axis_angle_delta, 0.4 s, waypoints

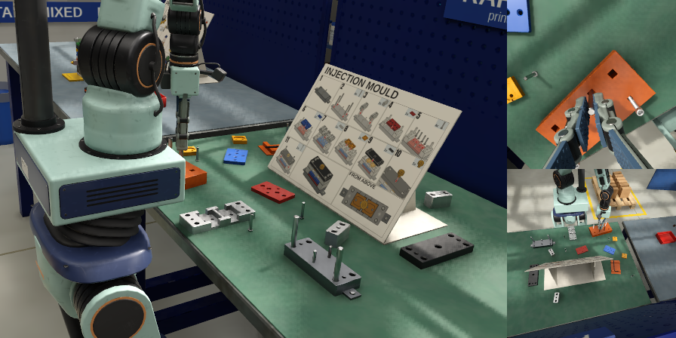R 259 242 89, 1 1 -100, -34 -94 -1, 9. Base. Camera -287 -876 548, 52 76 -39, 84 -53 8

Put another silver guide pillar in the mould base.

position: 1.9 -3.5 3.8; rotation: -0.39 0.52 0.76 0.8; gripper: 0.0
base: 0.0 0.0 0.0
